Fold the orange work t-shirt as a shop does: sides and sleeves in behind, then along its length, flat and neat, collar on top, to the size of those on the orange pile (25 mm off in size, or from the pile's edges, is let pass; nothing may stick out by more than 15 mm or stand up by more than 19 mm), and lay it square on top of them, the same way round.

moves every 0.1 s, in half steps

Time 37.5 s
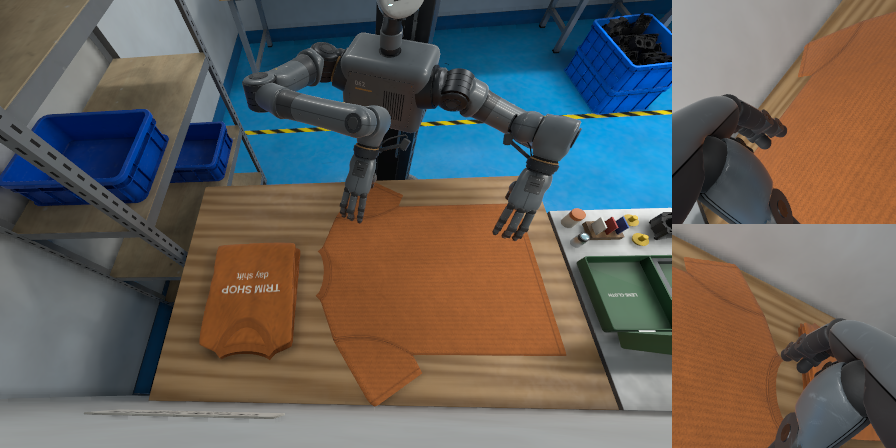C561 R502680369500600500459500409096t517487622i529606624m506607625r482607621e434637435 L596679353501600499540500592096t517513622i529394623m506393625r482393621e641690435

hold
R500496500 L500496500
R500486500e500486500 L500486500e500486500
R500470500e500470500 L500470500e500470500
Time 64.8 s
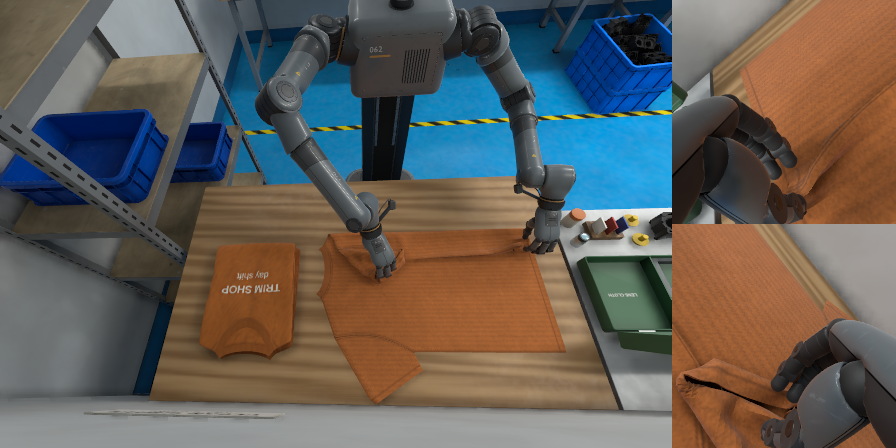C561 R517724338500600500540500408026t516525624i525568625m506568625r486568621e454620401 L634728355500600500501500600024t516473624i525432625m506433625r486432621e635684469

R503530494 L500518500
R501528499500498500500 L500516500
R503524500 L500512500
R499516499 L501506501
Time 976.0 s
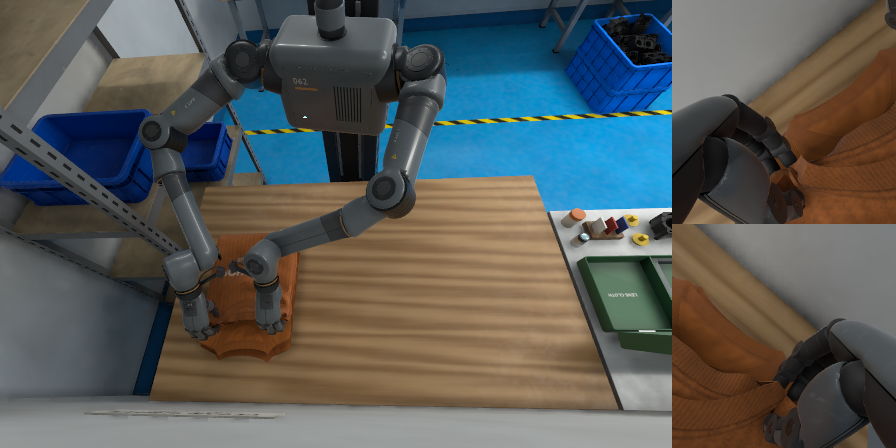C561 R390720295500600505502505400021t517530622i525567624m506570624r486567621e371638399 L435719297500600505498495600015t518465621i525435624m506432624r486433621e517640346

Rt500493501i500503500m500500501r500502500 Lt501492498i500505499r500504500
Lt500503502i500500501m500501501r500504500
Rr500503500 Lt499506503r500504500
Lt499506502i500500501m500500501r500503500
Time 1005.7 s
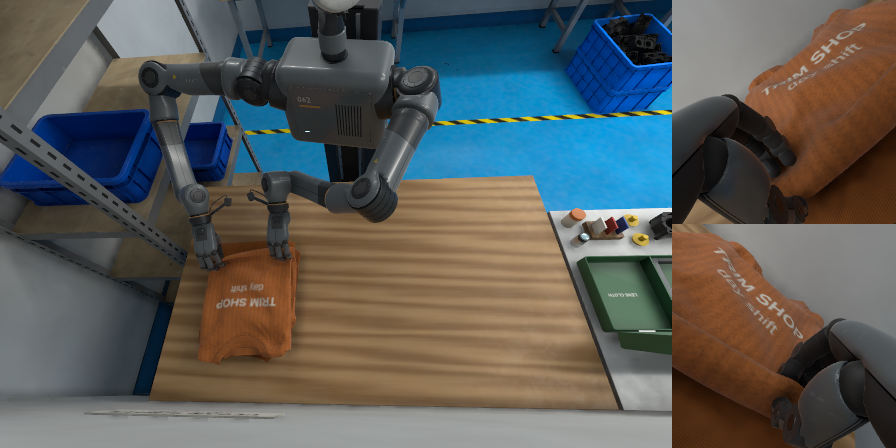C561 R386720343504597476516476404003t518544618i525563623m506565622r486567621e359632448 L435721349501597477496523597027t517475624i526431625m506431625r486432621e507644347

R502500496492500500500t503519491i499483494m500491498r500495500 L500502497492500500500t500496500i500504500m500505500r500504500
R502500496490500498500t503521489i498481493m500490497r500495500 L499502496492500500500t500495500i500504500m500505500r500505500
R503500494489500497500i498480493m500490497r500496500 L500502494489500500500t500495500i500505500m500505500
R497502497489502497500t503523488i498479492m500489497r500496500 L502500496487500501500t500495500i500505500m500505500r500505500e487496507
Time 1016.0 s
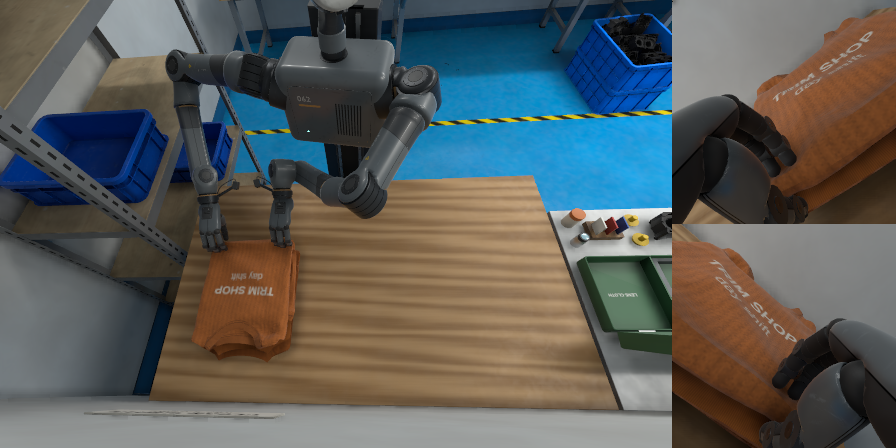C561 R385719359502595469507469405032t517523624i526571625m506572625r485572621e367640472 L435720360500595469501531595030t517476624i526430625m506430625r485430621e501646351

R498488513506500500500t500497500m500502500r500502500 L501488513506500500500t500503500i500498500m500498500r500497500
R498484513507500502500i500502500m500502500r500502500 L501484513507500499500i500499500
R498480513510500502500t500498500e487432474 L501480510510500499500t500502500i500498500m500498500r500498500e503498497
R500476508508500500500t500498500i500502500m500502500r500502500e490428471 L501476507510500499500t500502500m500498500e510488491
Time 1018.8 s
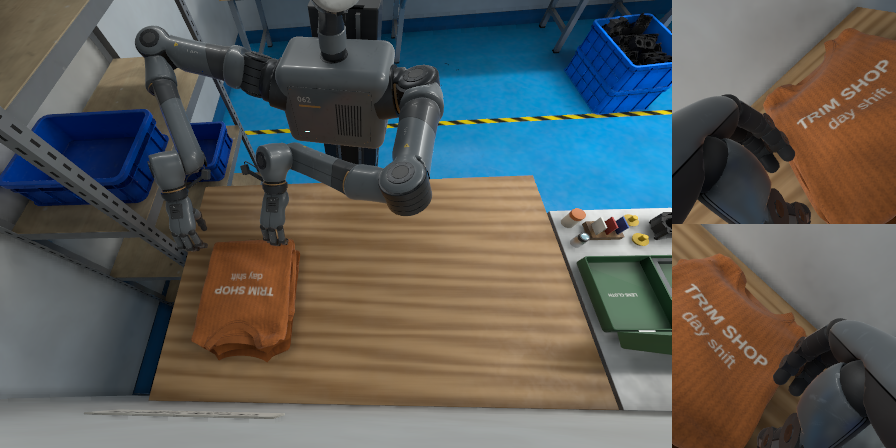C561 R383690349500600499509499400041t516518624i526576625m506576625r485576621e363617460 L439690351500600498510502599040t516481624i526425625m506425625r485425621e522624340

R496482484506500500500 L505482482506504500500
R498490491 L502490490503502500500
hold
hold
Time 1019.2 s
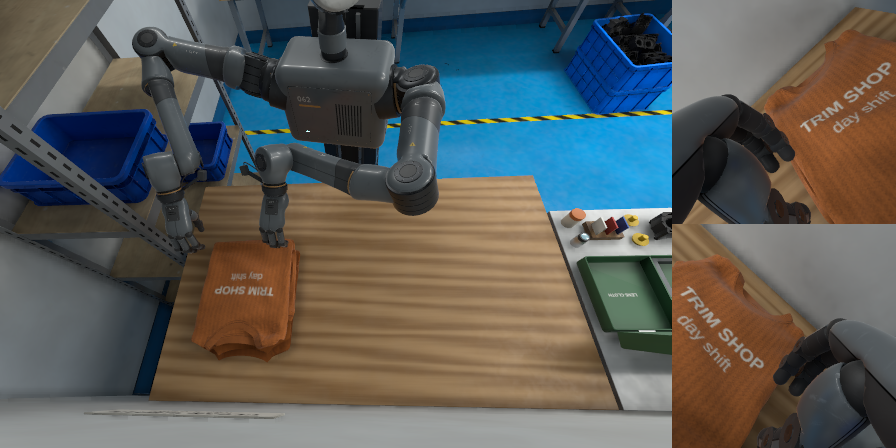C561 R382688348501600501509501400041t516518624i526576625m506576625r485576621e363616457 L440688349500600500512500599040t516481624i526425625m506425625r485425621e525623339

hold
R502500485 L501500486
R504500469501500501500 L500502470
R503500456 L502502458503498500500
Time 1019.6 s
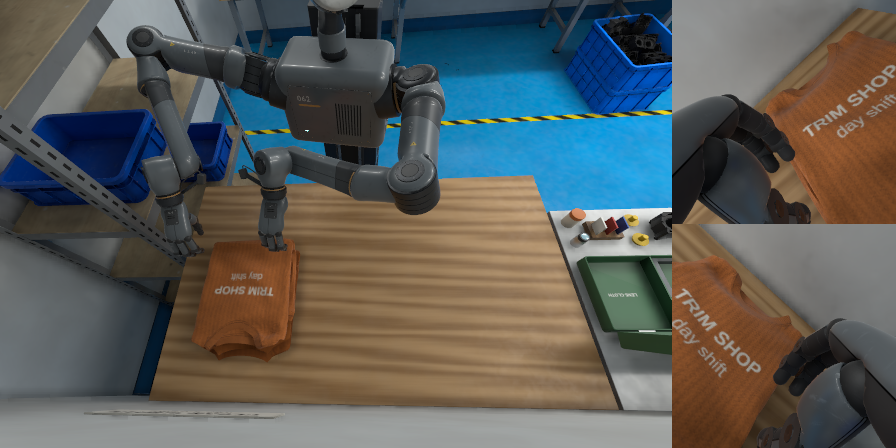C561 R383688345500600501509501400041t516518624i526576625m506576625r485576621e363612453 L440688346501600500512500599040t516481624i526425625m506425625r485425621e526623339

R504500451501502501500 L501502450
R504500448 L498500448503498500500
R504500445501502501500 L498500445e514494498
R504500442 L500500441501498501500e513492499
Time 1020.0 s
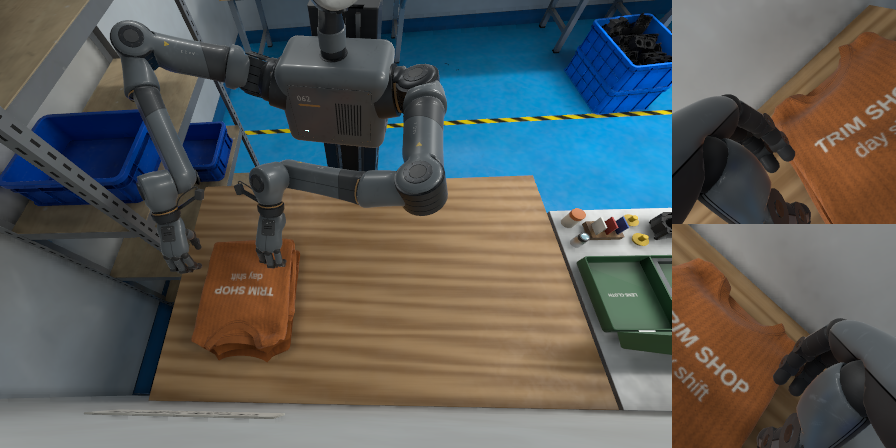C561 R384688332499600503508503400041t516518624i526576625m506576625r485576621e366601436 L440688333501600502510498599040t516481624i526425625m506425625r485425621e529623338

R504500439501502501500e535458422 L500500441501498501500
R503498441 L501500442503498500500
R504496442501502499500 L500498443
R504500448501502499500 L498500448501498499500
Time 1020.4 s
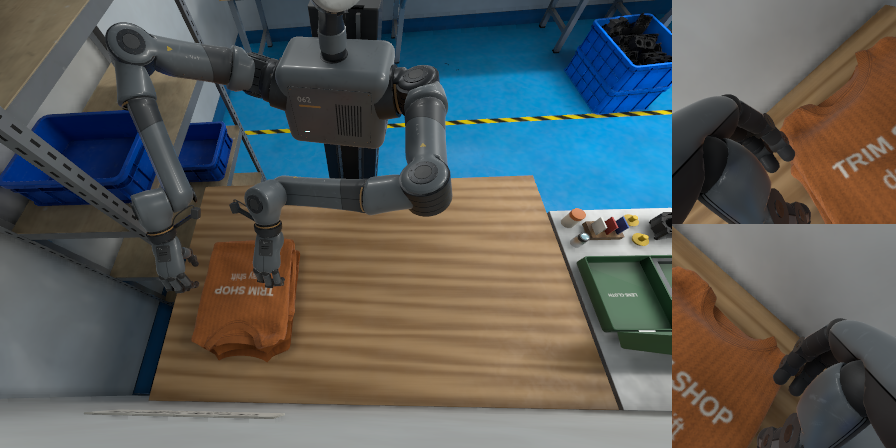C561 R385688319500600504507504400041t516518624i526576625m506576625r485576621e373594420 L440688320501600504509496600040t516481624i526425625m506425625r485425621e532623338

R504500451e521502451 L499500452
R503500456501500501500e513510461 L498500459501500501500
R503500468e513506469 L500500467
R502498482 L499500482500498500500
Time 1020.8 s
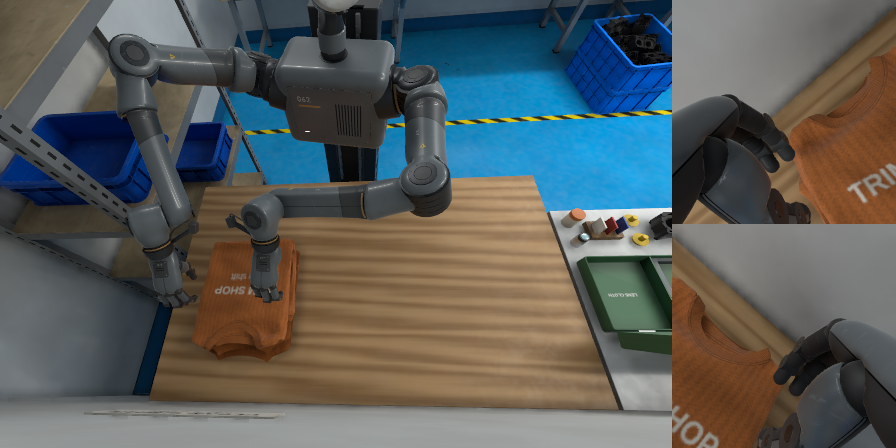C561 R386688310500600505507505400041t516518624i526576625m506576625r485576621e377595410 L440688312501600505508495599040t516481624i526425625m506425625r485425621e532623338

hold
hold
hold
R500500500500502500500
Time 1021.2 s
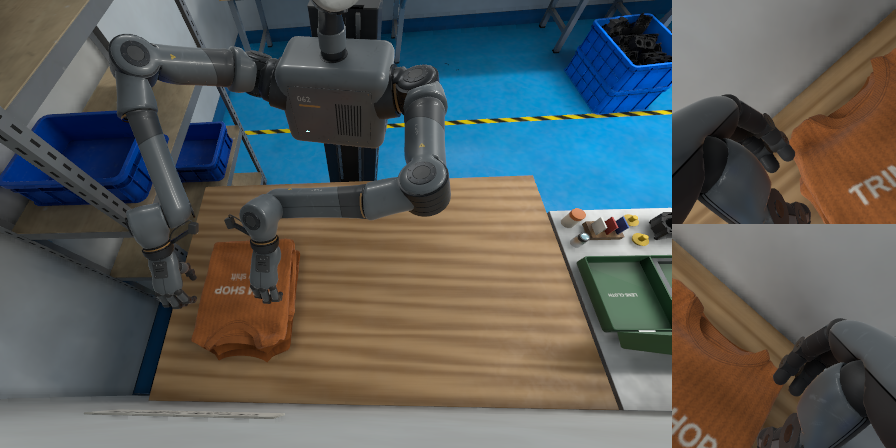C561 R386688310499600505506505400041t516518624i526576625m506576625r485576621e378595410 L439688312501600505508495600040t516481624i526425625m506425625r485425621e531623338

L501500499
R500500500
L501500499
hold
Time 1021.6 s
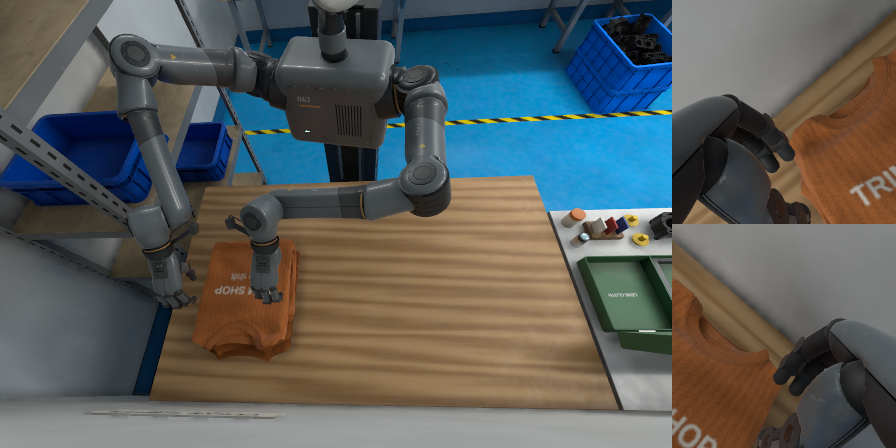C561 R386688310499600505506505400041t516518624i526576625m506576625r485576621e378595410 L440688311501600505508495600040t516481624i526425625m506425625r485425621e531623338

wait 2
Lt505498500i500496500m500499500
Lt530484498i502478499m500488502r500495501
Lt549463486i505454489m500465502r498480501
Lt547444469i506448480m500443491r496459495
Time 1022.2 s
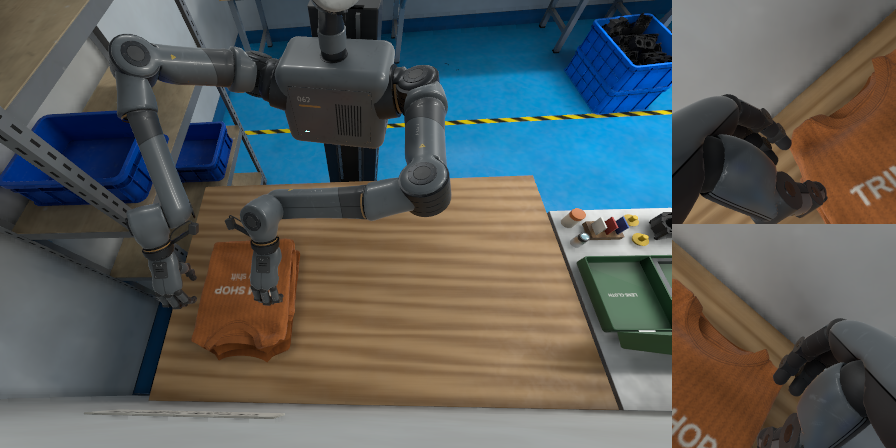C561 R386688310499600505506505400041t516518624i526576625m506576625r485576621e378595410 L440688311501600505508495600045t547467622i528401623m506410628r484417622e531623338

Lt519437457i504460478m500442479r495447483
Lt492449463i503478483m500464481r496459481
Li501489489
Lt489489493i501494494m500491491r499490492
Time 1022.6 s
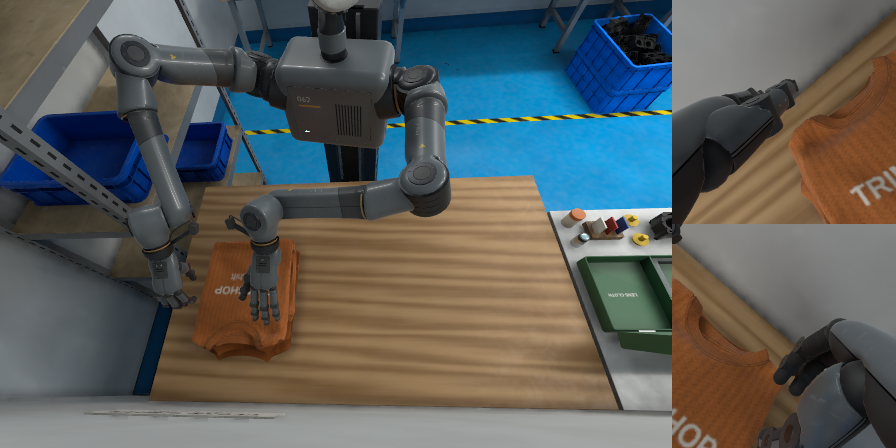C561 R386688310499600505506505400041t516518624i526576625m506576625r485576621e378595410 L440688311501600505508495600027t564401576i533360600m506354608r479364605e531623338

Lt495496498r499493493
L500500500499504501500t497498499r499494494
L497504500494512503500i500499499
L496508498491518502500i500499498
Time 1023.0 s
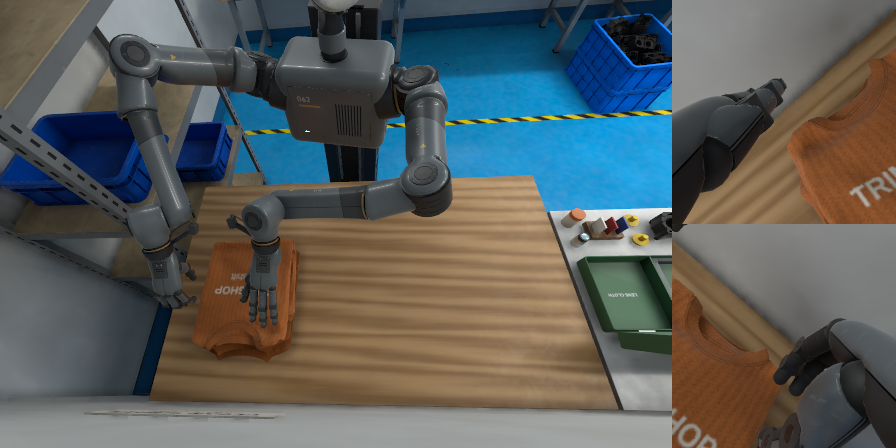C561 R385688310499600505506505400041t516518624i526576625m506576625r485576621e378595410 L439688311500600504510496599028t559397574i533357597m506348602r478356598e532624338

L496510498491522502500
L494510500490524504500e516498499
L493512498487526504500i500499498
L492512497487526504500i500499498
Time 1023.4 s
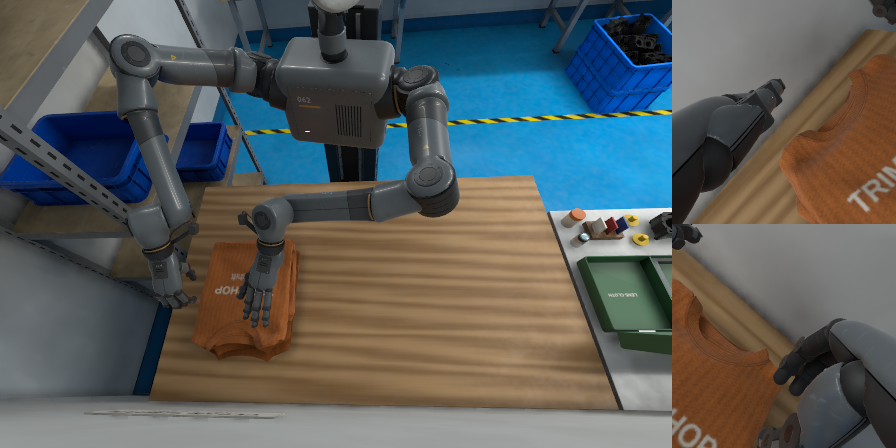C561 R386688310499600505506505400041t516518624i526576625m506576625r485576621e378595410 L438691310498600495530506595027t558397574i533359598m506347602r478355597e535624338

L492514497488528505500i500498497
L492516497488530508500i500498497
L493520498488530508500
L492520497488530508500
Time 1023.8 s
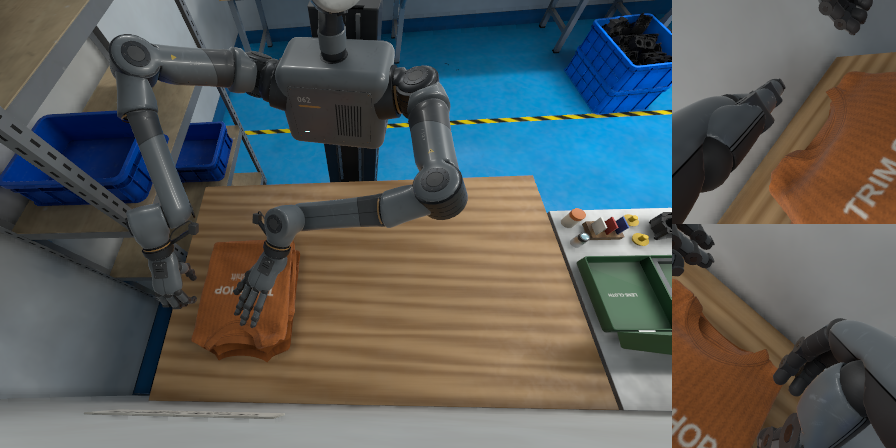C561 R386688310499600505506505400041t516518624i526576625m506576625r485576621e378595410 L436694309493599487547515587026t558397574i533359599m506347602r478355597e540627338

L489520497490530509500e520520501
L489522497490530509500e521522502
L489524497491530511500e522528504
L489524497491532511500e517530504
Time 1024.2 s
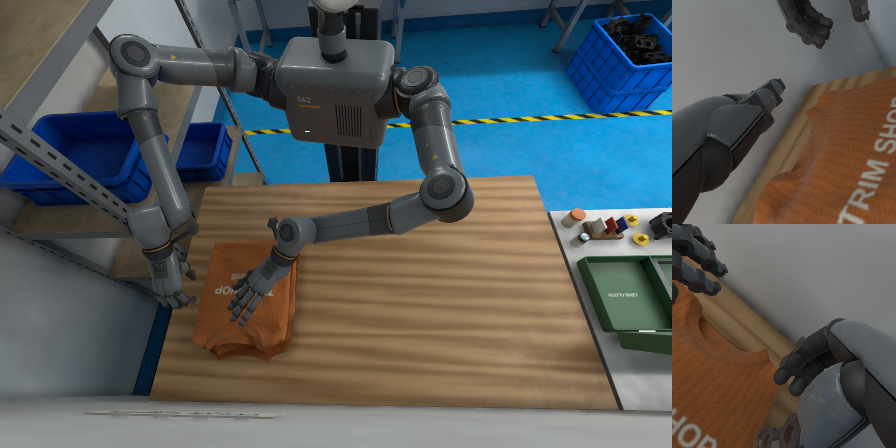C561 R386688310499600505506505400041t516518624i526576625m506576625r485576621e378595410 L433699308482597481567526570026t558397574i533360600m506347602r478355597e544632338

L489524497491530511500e518532505
L487526495492530512500
L487526495494530511500
L487526495495528510500
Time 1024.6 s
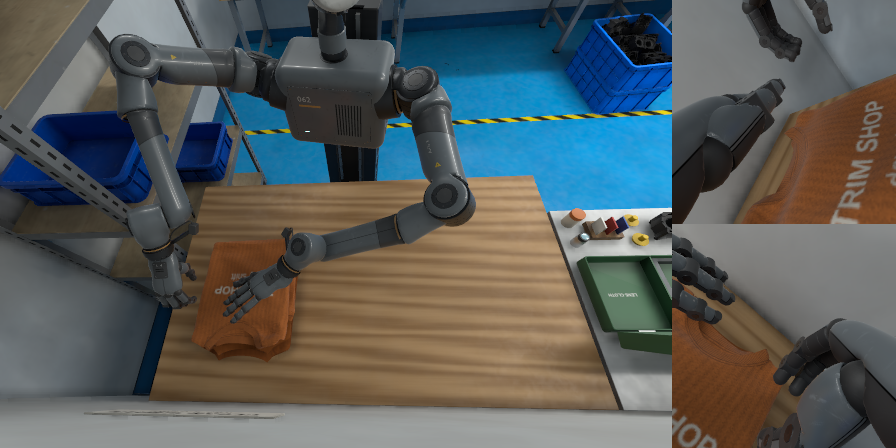C561 R386688310499600505506505400041t516518624i526576625m506576625r485576621e378595410 L430704307472594480578535553026t558397574i533360600m506347602r478355597e547640340

L486526497495528510500
L486526497497526511500
L487526495498524510500
L486526497497524508500
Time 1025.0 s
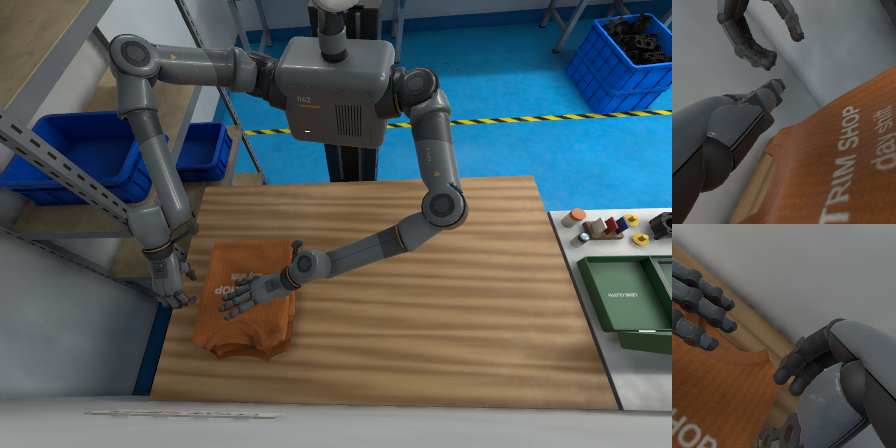C561 R386688310499600505506505400041t516518624i526576625m506576625r485576621e378595410 L427711306461591485585542532026t558397574i533360600m506347602r478355597e547652343

L486526497497522508500
L486528497500520508500
L487528495500520508500
L489528497498518507500
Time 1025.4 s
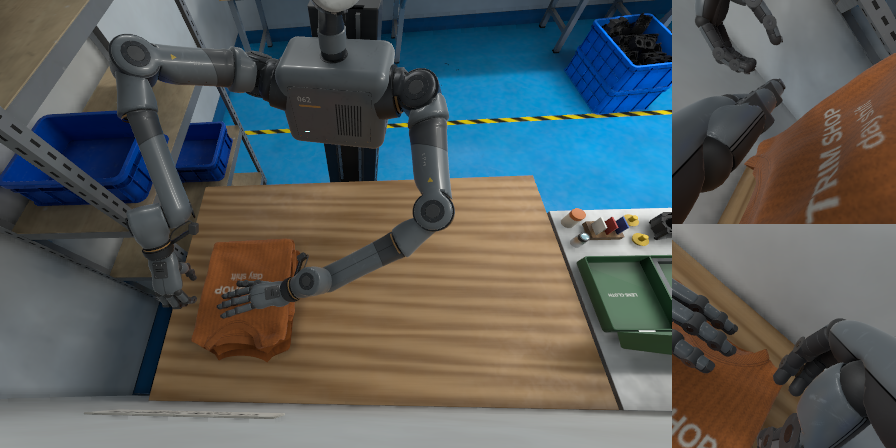C561 R386688310499600505506505400041t516518624i526576625m506576625r485576621e378595410 L423717306454588491586547517026t558397574i533360600m506347602r478355597e543661346

L487526498498516504500
L486524497498514504500
L487524498501514504500
L490522498501512504500
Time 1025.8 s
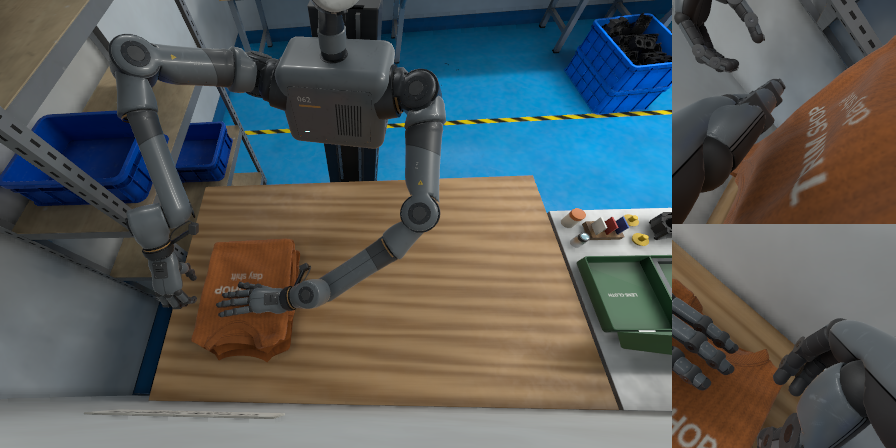C561 R386688310499600505506505400041t516518624i526576625m506576625r485576621e378595410 L421722305450587495586550508026t558397574i533360600m506347602r478355597e536666349

L490518498500510503500
L493514498499508501500
hold
hold
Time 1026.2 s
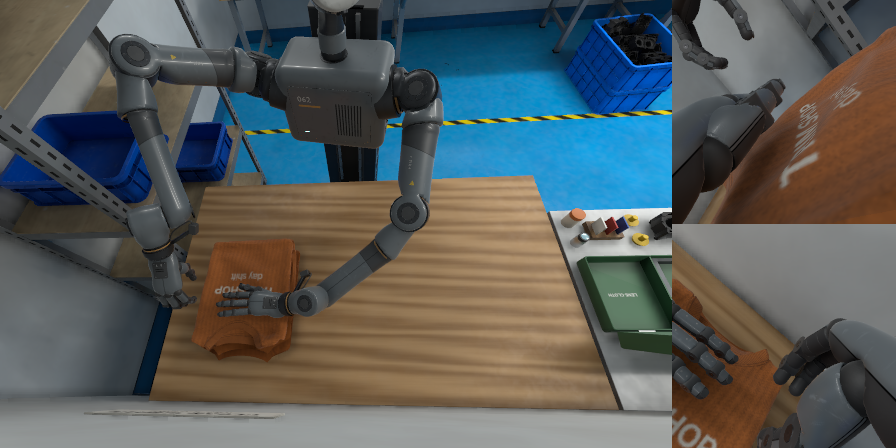C561 R386688310499600505506505400041t516518624i526576625m506576625r485576621e378595410 L419726305449586499586551501026t558397574i533360600m506347602r478355597e531667350

hold
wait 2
L499500501
hold
L500498503
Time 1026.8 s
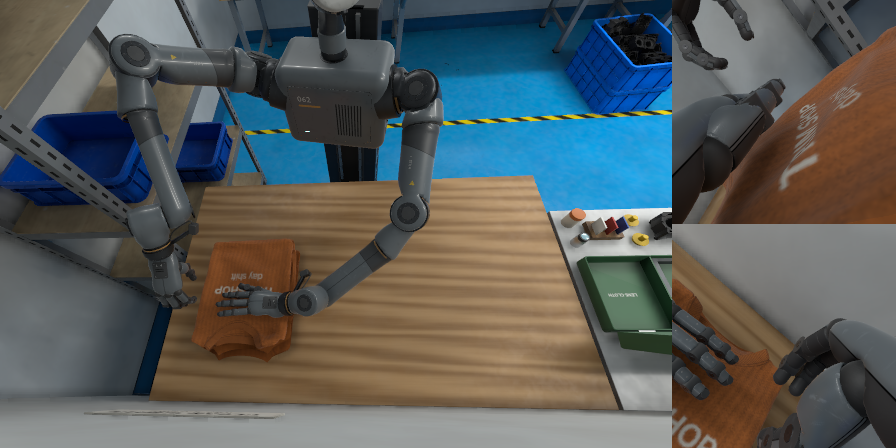C561 R386688310499600505506505400041t516518624i526576625m506576625r485576621e378595410 L419726305449586499586551501026t558397574i533360600m506347602r478355597e531667350

hold
hold
L501502499
L500506500
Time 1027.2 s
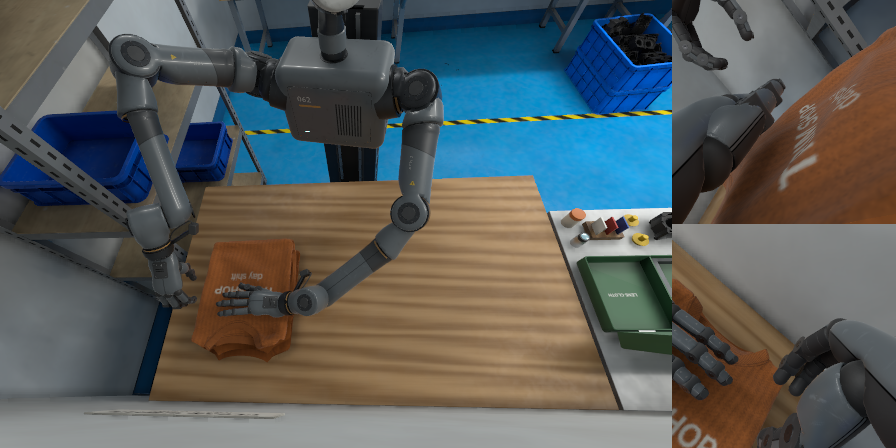C561 R386688310499600505506505400041t516518624i526576625m506576625r485576621e378595410 L419726305449586499586551501026t558397574i533360600m506347602r478355597e532667350

L500508500
L500510500
L500510500
L500510500
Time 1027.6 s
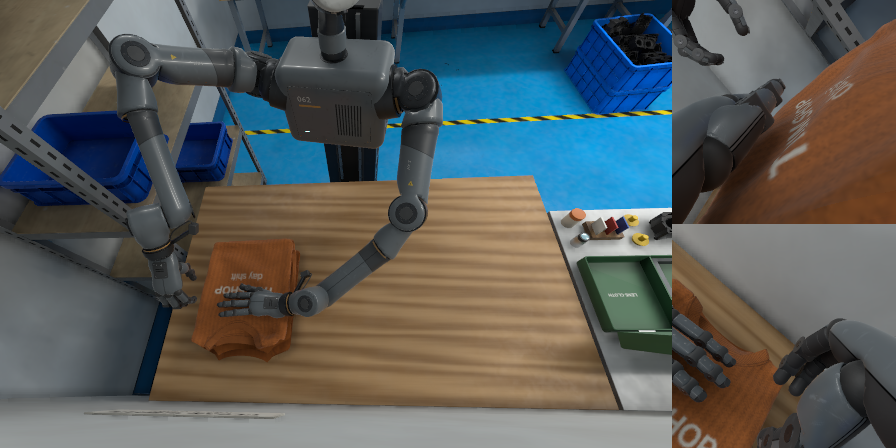C561 R386688310499600505506505400041t516518624i526576625m506576625r485576621e378595410 L419728305449586499586551501026t558397574i533360600m506347602r478355597e530669351

L500510500
L500512500
L500512500
L500512503
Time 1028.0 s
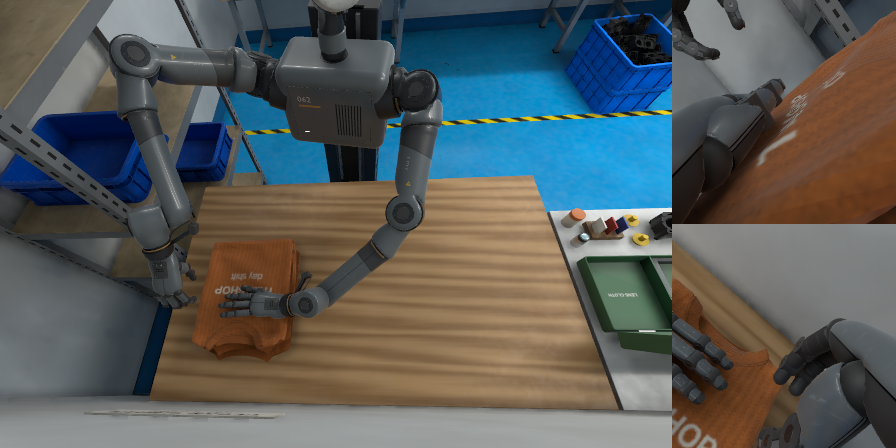C561 R386688310499600505506505400041t516518624i526576625m506576625r485576621e378595410 L419731305448586499586552501026t558397574i533360600m506347602r478355597e529670352

L500512500
L500510500
L500510500
L500510500
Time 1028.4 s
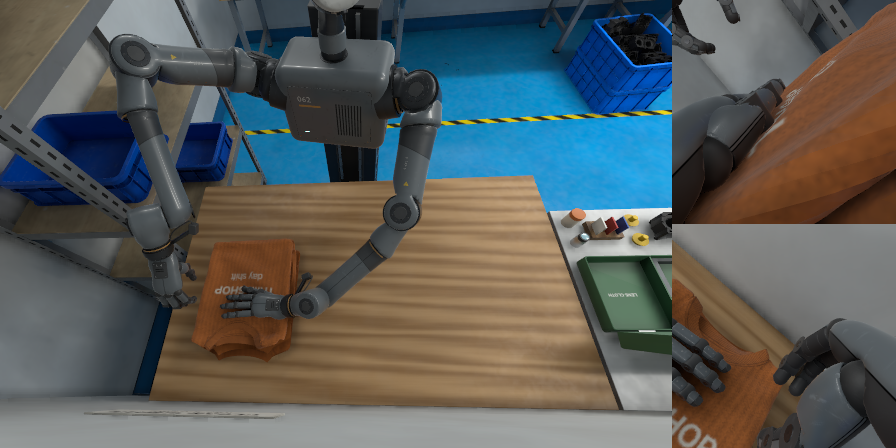C561 R386688310499600505506505400041t516518624i526576625m506576625r485576621e378595410 L419733305449586499586551501026t558397574i533360600m506347602r478355597e527671353

L500510500
L500512500
L500512500
L500510500
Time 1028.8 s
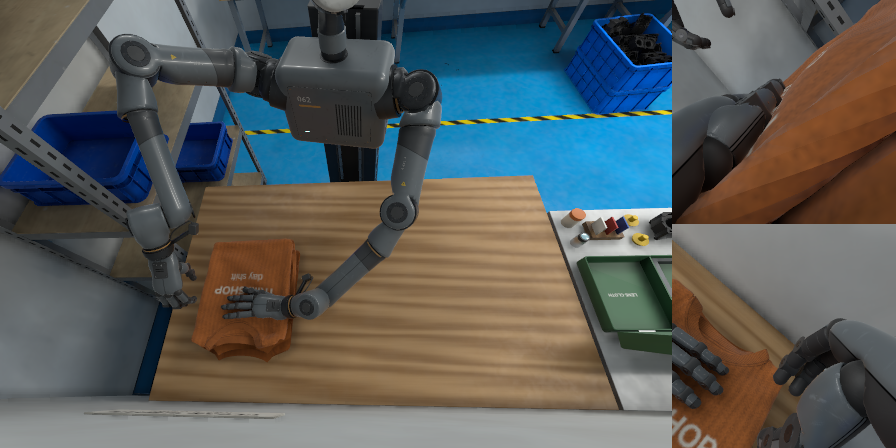C561 R386688310499600505506505400041t516518624i526576625m506576625r485576621e378595410 L419736305449586499586551501026t558397574i533360600m506347602r478355597e525672354

L500512500
L501512501
L500510500
L500508500
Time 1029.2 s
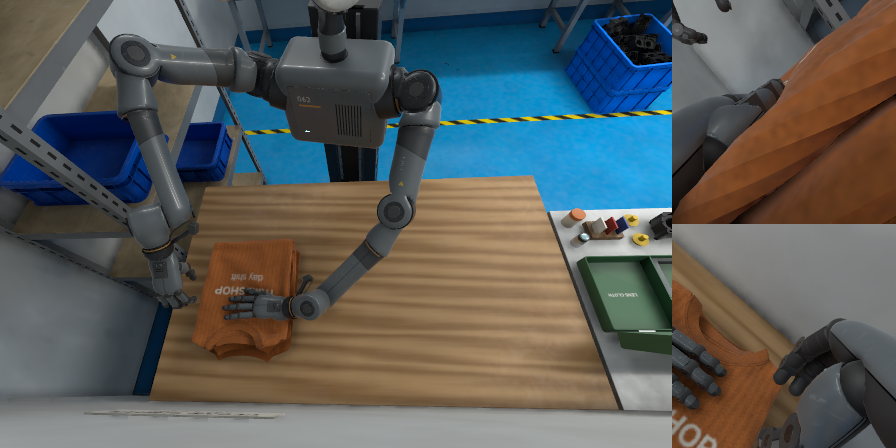C561 R386688310499600505506505400041t516518624i526576625m506576625r485576621e378595410 L419738305449586499586551501026t558397574i533360600m506347602r478355597e524673355

hold
Li500497495
Li500496495
Lt501500501i501496494
Li501496494
